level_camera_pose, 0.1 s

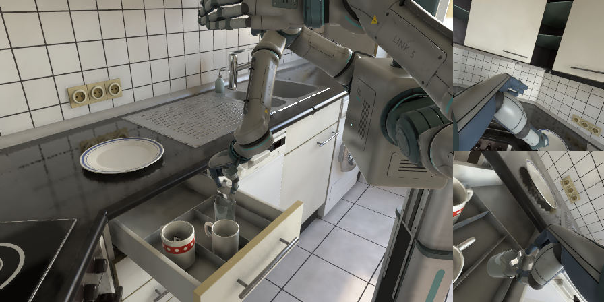R -8 474 754, 12 98 19, -81 -1 59, 17, tips 16 17 122, 15 64 123, 7 33 70, -8 29 64, -17 31 57. L 10 29 605, -57 42 70, 82 37 44, 93, tips 15 10 122, 21 -103 119, 4 -105 123, -13 -106 119, -28 -102 98. Camera 599, 0 43 90, 100 0 0
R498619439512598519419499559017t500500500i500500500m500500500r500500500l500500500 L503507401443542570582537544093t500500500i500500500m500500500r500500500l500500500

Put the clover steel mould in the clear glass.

R498623439512598518419499559002t500513498i501490498r500500499l501500501 L502507401
